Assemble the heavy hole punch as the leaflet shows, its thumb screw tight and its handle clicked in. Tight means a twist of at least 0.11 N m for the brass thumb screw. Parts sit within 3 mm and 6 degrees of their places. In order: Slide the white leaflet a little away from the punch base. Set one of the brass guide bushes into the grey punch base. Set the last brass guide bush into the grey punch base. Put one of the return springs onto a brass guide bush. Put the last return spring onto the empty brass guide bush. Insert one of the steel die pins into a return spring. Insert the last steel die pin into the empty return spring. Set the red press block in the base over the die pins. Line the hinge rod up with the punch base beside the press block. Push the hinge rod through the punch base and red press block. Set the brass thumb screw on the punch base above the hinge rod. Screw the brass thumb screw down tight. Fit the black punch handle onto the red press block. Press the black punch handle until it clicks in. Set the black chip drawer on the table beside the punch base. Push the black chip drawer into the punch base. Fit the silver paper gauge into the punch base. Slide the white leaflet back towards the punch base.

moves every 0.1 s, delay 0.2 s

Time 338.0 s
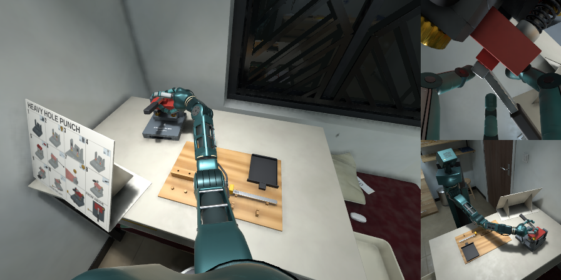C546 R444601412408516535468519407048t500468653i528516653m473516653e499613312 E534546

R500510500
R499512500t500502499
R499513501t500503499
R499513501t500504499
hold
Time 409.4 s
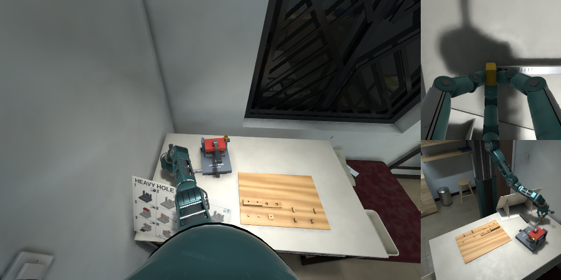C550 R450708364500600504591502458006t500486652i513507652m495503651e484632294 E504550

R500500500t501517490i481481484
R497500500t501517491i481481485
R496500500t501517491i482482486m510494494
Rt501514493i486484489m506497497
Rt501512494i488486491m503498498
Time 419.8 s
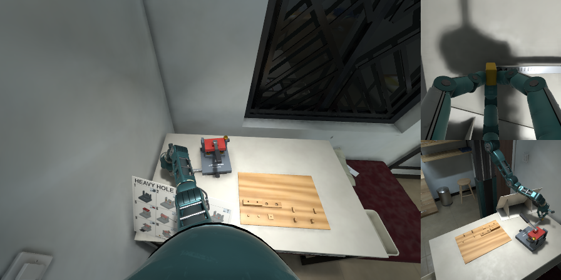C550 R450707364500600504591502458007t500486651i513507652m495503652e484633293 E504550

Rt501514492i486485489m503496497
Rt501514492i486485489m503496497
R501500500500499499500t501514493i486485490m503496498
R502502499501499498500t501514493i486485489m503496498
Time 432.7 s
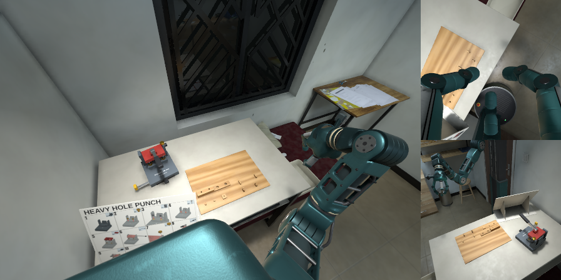C548 R600618325519594529526524406038t500473653i524514653m476514653e564623270 E575547

hold
hold
hold
hold
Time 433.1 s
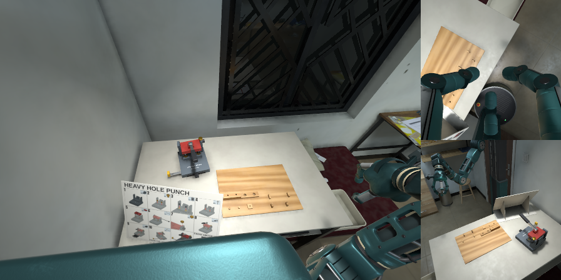C547 R615618306523594525509524403038t500473653i524514653m476514653e570623258 E585547

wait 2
R490511500499498504500t500497500i502501500m498501500
R479522500498496509500t500492500i507504500m493504500
R469531501498495513500t500489500i509505500m491505500
R464535502498494515500t500492500
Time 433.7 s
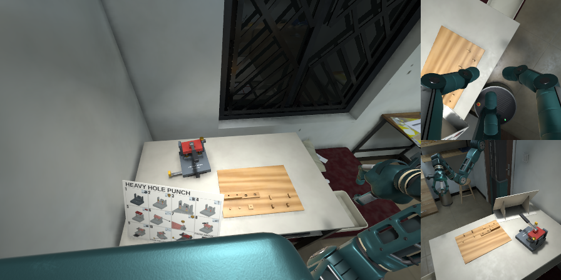C547 R612621305519595525510523403040t500471653i524514653m475514653e568625258 E585547

R460536503497492516500
R458534505498492517500i502501500
R457531508498492517500
R455528509498491517500
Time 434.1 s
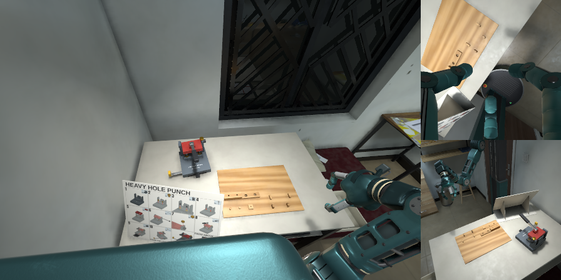C547 R596636307496597522514522404059t500462653i532519653m467519653e560633256 E585547

R455525510498490517500
R455523511498491517500
R454522510498491517500
R454522509498490517500
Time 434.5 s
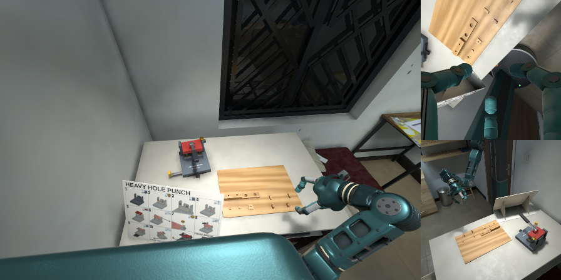C547 R576647310469594517521524405060t500462653i533519653m467519653e552638256 E585547

R453522508498490517500
R452522506498490517500
R451523503497489516500
R451524500497489515500
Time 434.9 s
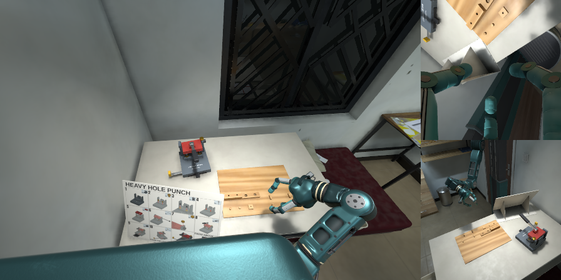C547 R555656314445584508528527408060t500462653i533519653m467519653e544642256 E585547

R451525496497490514500
R452526492497490514500
R454527489497490513500
R458526487497491511500
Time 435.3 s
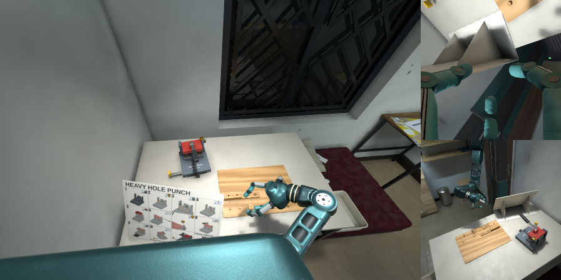C547 R534667313429570494537530412060t500462653i533519653m467519653e535645255 E585547

R465522487498493509500
R474517490498495506500
R486509494499498503500
hold
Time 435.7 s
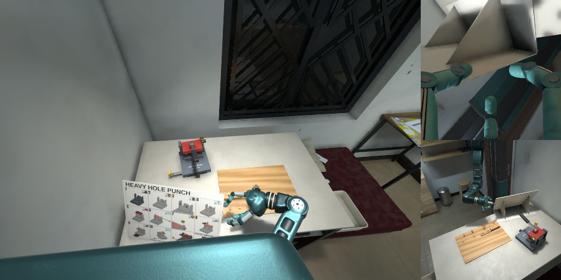C547 R517676308420557482543532416060t500462653i533519653m467519653e529648252 E585547

hold
R501500500500500500500
hold
R499501500
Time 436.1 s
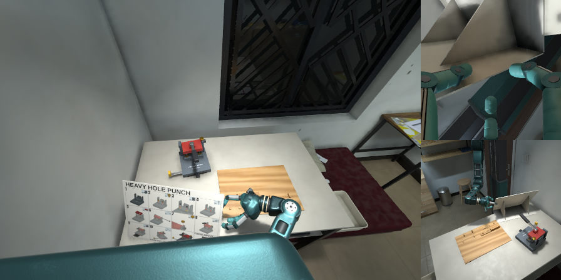C547 R515678307420556481543533416060t500462653i533519653m467519653e528648251 E585547

R493506500500499500500
R486512499
R483513497500499501500
R484512496
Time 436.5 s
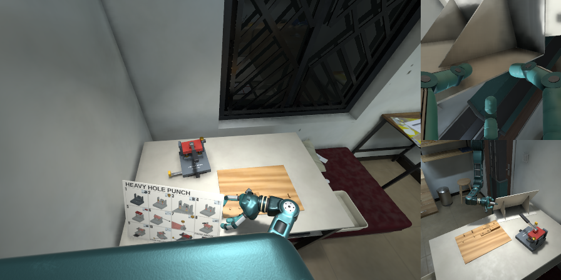C547 R512680307420556480544533416060t500462653i533519653m467519653e526649251 E585547

R486510496
R488509497
R492505498
hold
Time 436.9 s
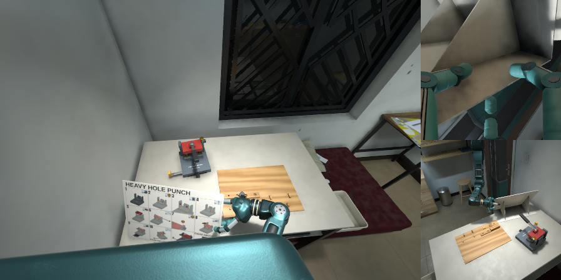C547 R506685305419555479544533416060t500462653i533519653m467519653e523650248 E585547

R500500500
hold
Rt500510500i492495500m508495500
Rt500511501i493496501m505497502
Rt500511500i493496501m508495500
Rt500509500i492495500m509495499
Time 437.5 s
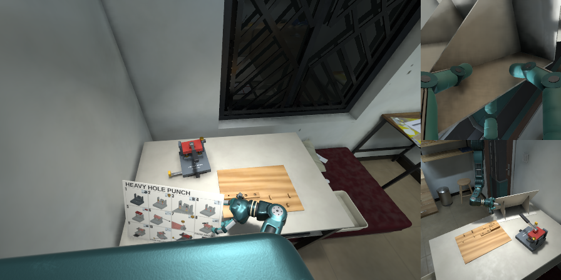C547 R505685305419555479544533416052t500467653i530517653m470517653e523650248 E585547

Rt500506499i492495499m511494497
Rm510494498
Rm509495497
Rm509495497
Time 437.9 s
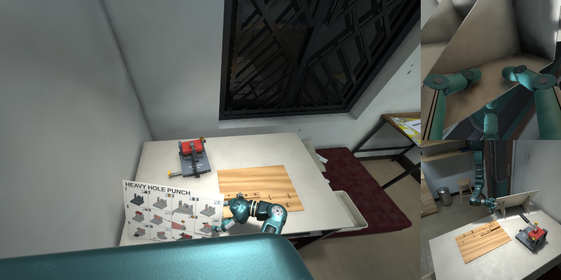C547 R505685305419555479544533416030t500477653i521512653m481511652e523650248 E585547

Rm509495497
Rm509495497
Rm508495497
Rm509495496
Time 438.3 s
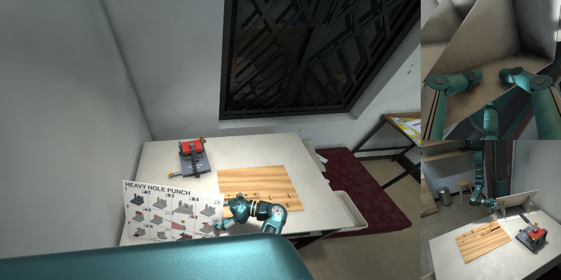C547 R505685305419555479544533416020t500478652i519511653m490506649e523650248 E585547

Rm509495496
Rm509495495
R499501504500499500500m510494494
R495501515500496500500t500501501m511494493
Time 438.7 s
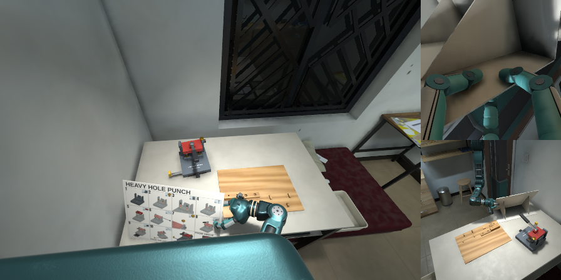C547 R505685305419555479544533416016t500478652i519511653m495503648e523650248 E585547

R491501527500492499500t500502501m511494492
R489501534500489499500t500503500
R488501536501488500500i499499499m511494491
R489501533501490500500t500504498
